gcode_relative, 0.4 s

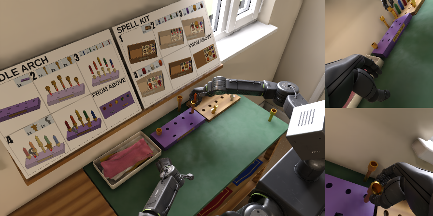R 654 -165 121, 6 25 -97, 98 -22 0, 21, tips 12 21 104, 20 56 105, 5 55 105, -8 36 47, -18 35 43. L 467 187 69, 15 -7 -99, -88 45 -17, 38, tips 13 -14 105, 18 -64 105, 3 -64 105, -10 -65 102, -23 -67 92. Base. Camera 19 597 1091, 53 -45 -72, -65 -76 0

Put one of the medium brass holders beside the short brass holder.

T1 G91 G1 X3.8 Y54.0 Z-0.1 A-0.5 B-0.1 C2.1 S6.3
T2 G91 G1 X0.0 Y0.0 Z0.0 A0.0 B0.0 C0.0 S37.7
